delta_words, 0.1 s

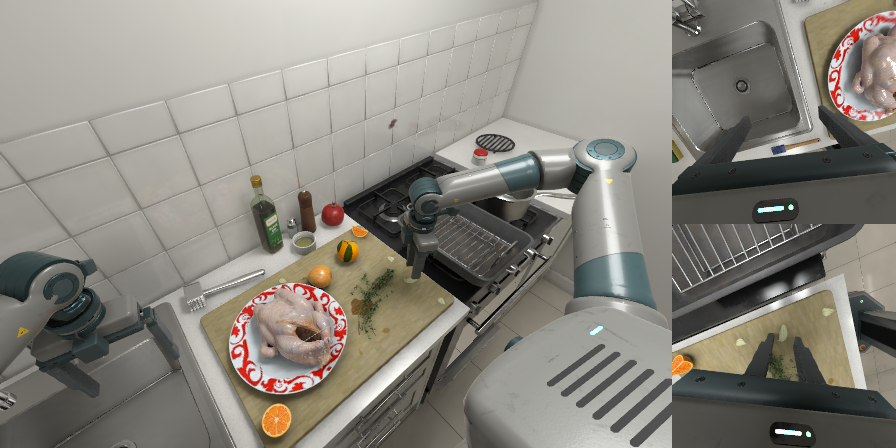R 191 706 583, 0 100 0, 14 0 -99, 36. L -396 567 250, 0 100 0, 88 0 48, 126. Base. Camera 788, -3 67 74, 100 4 0

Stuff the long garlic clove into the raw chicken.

R left 2 down 27 tipaway 0 close 4 L right 0 tipaway 0 B500500500
